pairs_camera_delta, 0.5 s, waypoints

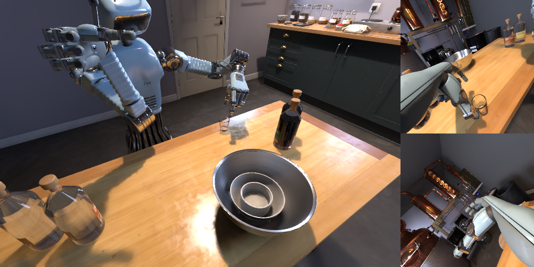R -166 -165 318, 95 12 -29, -31 52 -80, 108, tips 16 23 126, 25 155 127, 7 155 127, -11 156 122, -28 156 103. L 125 -115 812, -27 80 53, -5 -56 83, 61, tips 16 -30 126, 16 -147 128, 7 -69 81, -9 -63 72, -21 -60 63. Camera 526, -4 -79 -61

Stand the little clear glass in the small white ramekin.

R: position x=+0 y=+0 z=+0 rotation rx=+0.0 ry=+0.1 rz=+0.0 | L: position x=-3 y=+12 z=+8 rotation rx=+0.3 ry=+0.0 rz=+0.1 grip=-14 thumb thumb_x=+1 thumb_y=-11 thumb_z=+1 index index_x=+0 index_y=+11 index_z=+0 middle middle_x=+0 middle_y=+0 middle_z=+0 ring ring_x=+0 ring_y=+0 ring_z=+0 little little_x=+0 little_y=+0 little_z=+0
